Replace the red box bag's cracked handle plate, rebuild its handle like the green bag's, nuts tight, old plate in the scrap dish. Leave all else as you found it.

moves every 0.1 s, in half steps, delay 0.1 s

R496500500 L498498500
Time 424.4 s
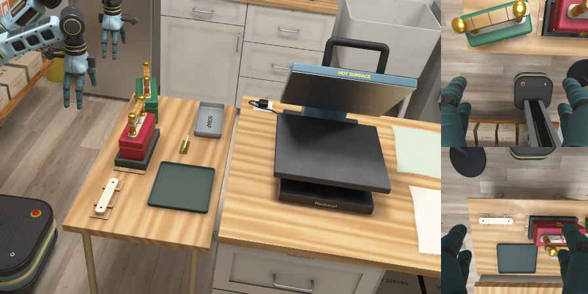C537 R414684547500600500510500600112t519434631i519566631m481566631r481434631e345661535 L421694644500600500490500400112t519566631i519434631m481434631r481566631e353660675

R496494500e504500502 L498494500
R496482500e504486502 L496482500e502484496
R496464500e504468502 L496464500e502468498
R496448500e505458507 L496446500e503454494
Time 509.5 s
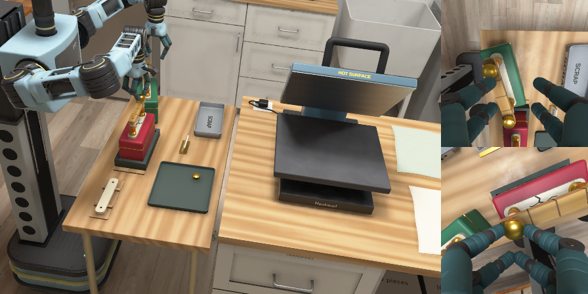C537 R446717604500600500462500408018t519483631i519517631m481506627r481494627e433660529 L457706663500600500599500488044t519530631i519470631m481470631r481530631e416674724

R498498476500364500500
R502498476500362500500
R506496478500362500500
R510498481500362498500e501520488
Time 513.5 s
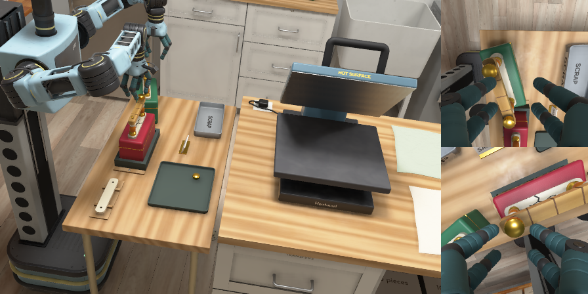C537 R446716605500600500442500418036t519474631i519526631m481526631r481474631e432659530 L457706663500600500599500488044t519530631i519470631m481470631r481530631e416674724

R517498510500636500500
R518498506500636500500
R520500502500638500500
R518502498500636500500
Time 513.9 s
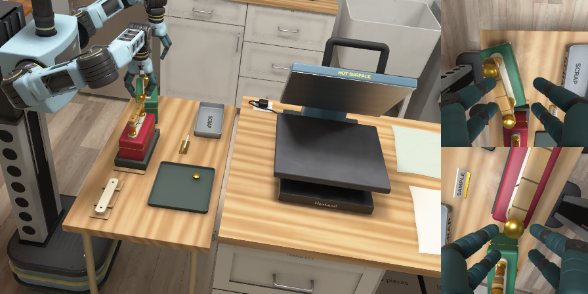C537 R450716607500600500401500487036t519474631i519526631m481526631r481474631e431654533 L457706663500600500599500488044t519530631i519470631m481470631r481530631e416674724

R517504494500628500500
R513506491500612500500e487476507
R509504491500574498500
R505502494500538498500
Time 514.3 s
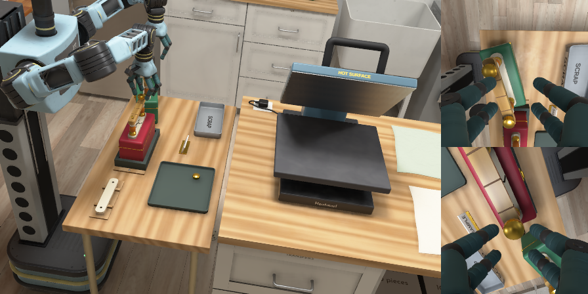C537 R453717606500600500418500557036t519474631i519526631m481526631r481474631e429650534 L457706663500600500599500488044t519530631i519470631m481470631r481530631e416674724

hold
hold
hold
Rt500506500i500493500m500494500r500505500
Rt500512500i500488500m500488500r500511500
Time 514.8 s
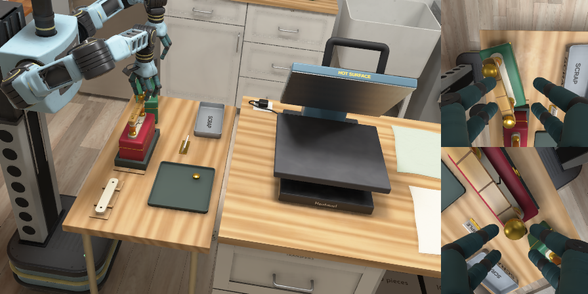C537 R453717606500600500424500565036t519474631i519526631m481526631r481474631e428649535 L457706663500600500599500488044t519530631i519470631m481470631r481530631e416675724

Rt500509500i500491500m500491500r500508500
Rt500504499i500492498m500492498r500507499
Rt500508497i500485494m500487495r500513496
Rt500513494i500477489m500480490r500519491
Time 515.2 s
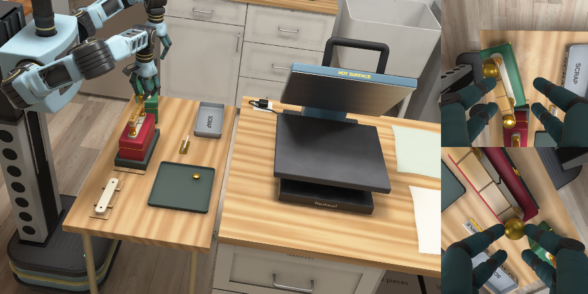C537 R453717606500600500424500565021t519482631i519519632m481517631r481482631e428649535 L457706663500600500599500488044t519530631i519470631m481470631r481530631e416675724

R496498498500494500500t500513494r500517492
R492498501500460500500t500515494i500476489m500488494r500512494
R486496505500422500500m500490496
R480496504500386500500
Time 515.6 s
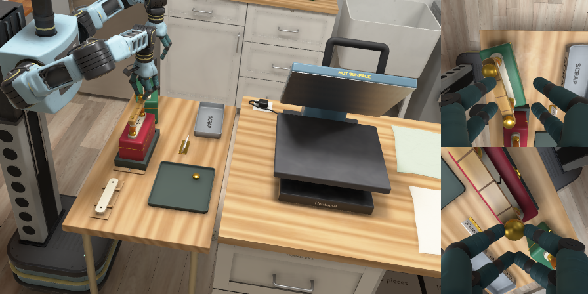C537 R453717606500600500420500560018t519483630i519517631m481505626r481494626e429650534 L457706663500600500599500488044t519530631i519470631m481470631r481530631e416675724

R476496502500368500500
R474496498500358500500
R474496494500356500500
R475498490500354500500
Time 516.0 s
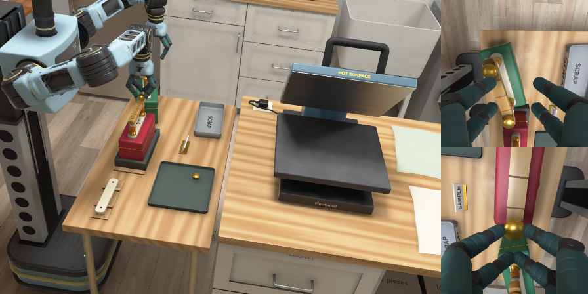C537 R450717607500600500400500501018t519483630i519517631m481505627r481493627e431654533 L457706663500600500599500488044t519530631i519470631m481470631r481530631e416674724

R479498484500354500500
R482496480500354498500e506524480
R486496479500354498500e504524478
R490496475500354498500e502524478
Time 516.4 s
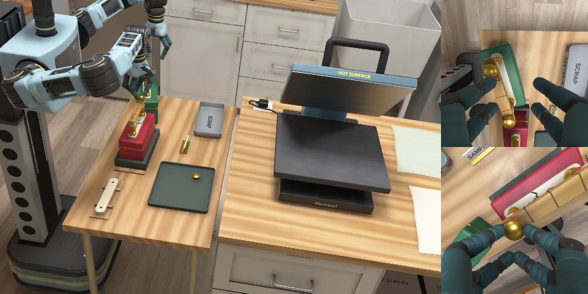C537 R446717605500600500444500417018t519483630i519517631m481505627r481493627e433660529 L457706663500600500599500488044t519530631i519470631m481470631r481530631e416674724

R496496476500352500500e502524480
R502496476498352500500
R506498478500352500500
R510496479500354498500
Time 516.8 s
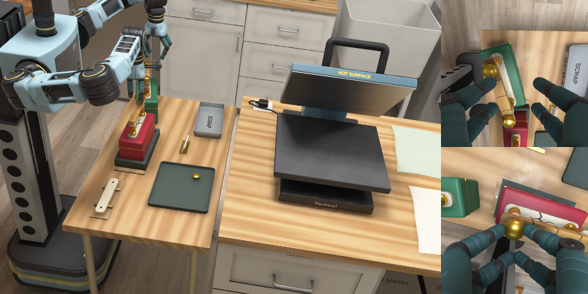C537 R446717601500600500529500404018t519483630i519517631m481505627r481493627e433664526 L457706663500600500599500488044t519530631i519470631m481470631r481530631e416674724

R514496481500354498500
R517496488500354498500
R519496492500354500500
R520498498500354500500
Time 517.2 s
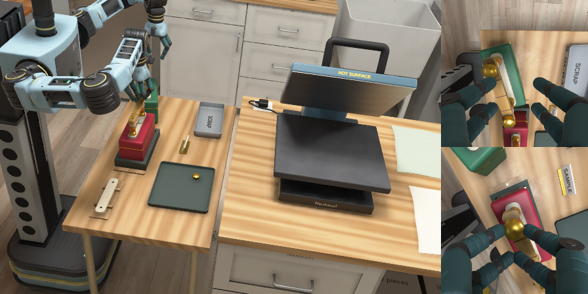C537 R449717598500600500592500461018t519483630i519517631m481505627r481493627e434669523 L457706663500600500599500488044t519530631i519470631m481470631r481530631e416674724

R520496500500354500500e505514507
R518496506500362500500
R513496507500378500500
R508498505500418500500
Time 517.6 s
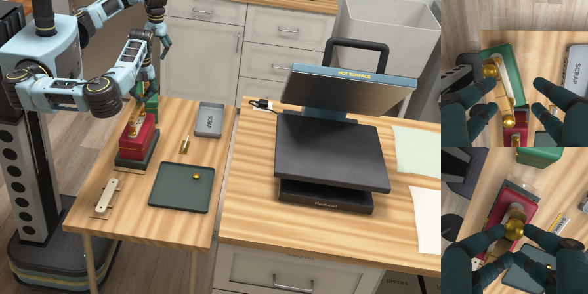C537 R452717598500600500589500545018t519483630i519517631m481505627r481493627e435672525 L457706663500600500599500488044t519530631i519470631m481470631r481530631e416674724

R502500502502458500500
hold
hold
hold
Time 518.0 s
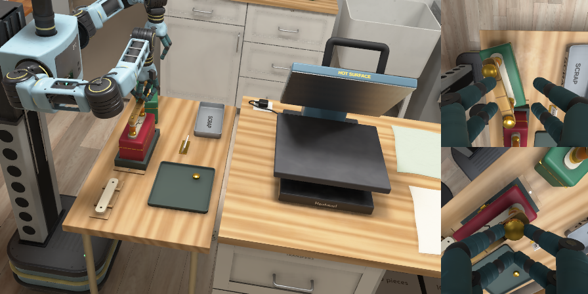C537 R454717599500600500568500573018t519483630i519517631m481505627r481493627e435673526 L457706663500600500599500488044t519530631i519470631m481470631r481530631e416674724

hold
R496496498
R496492498
R498490498
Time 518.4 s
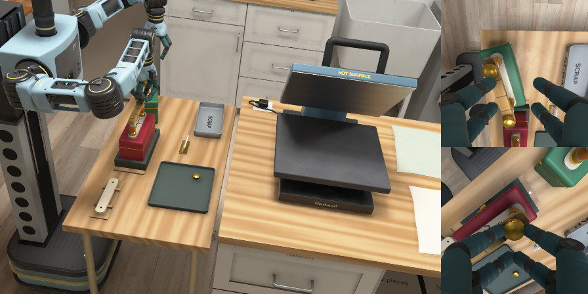C537 R454716599500600500568500574018t519483630i519517631m481505627r481493627e435673526 L457706663500600500599500488044t519530631i519470631m481470631r481530631e416674724

R498490498
hold
hold
hold
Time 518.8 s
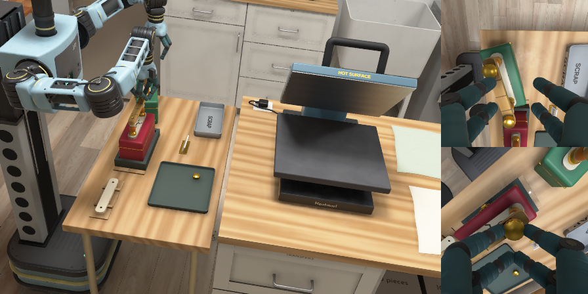C537 R454715599500600500568500574018t519483630i519517631m481505627r481493627e435673526 L457706663500600500599500488044t519530631i519470631m481470631r481530631e416674724

R496488498
R498478496500502498500t500516494i500475489m500489494r500512494
R505466486500512498500
R515462473500526500500
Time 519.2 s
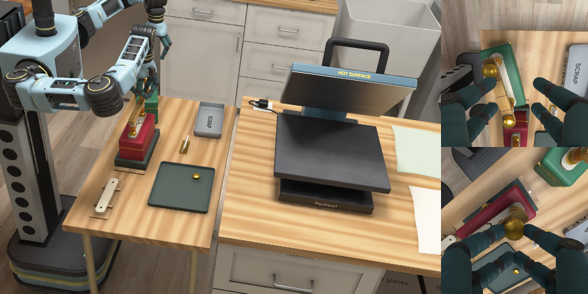C537 R454714599500600500568500573018t519483630i519517631m481505627r481493627e435672526 L457706663500600500599500488044t519530631i519470631m481470631r481530631e416674724

R531466453500550500500
R542478436500570500500
R549496426500586500500
R549516426500592500500
